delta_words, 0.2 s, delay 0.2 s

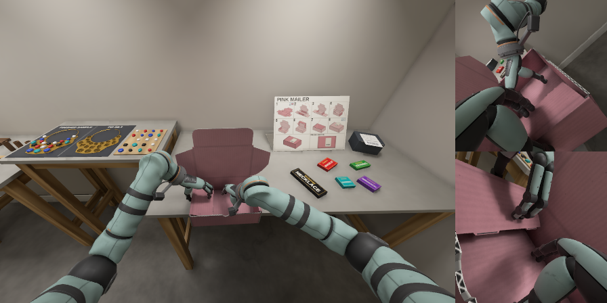R 10 530 345, -10 99 -2, -48 -3 88, 81, tips 13 -7 103, 18 89 104, 3 89 105. L -101 481 333, 5 100 1, -98 5 -18, 55, tips 13 -5 104, 18 -73 105, 3 -73 105. Base. Camera 544, 0 62 78, 100 0 0

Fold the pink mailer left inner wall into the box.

R right 1 down 9 near 1 tipnear 1 close 1t500501500i500499500m500494502 L left 8 down 22 away 1 tipnear 1 tipleft 5 close 12t500491500i500509500m500500500
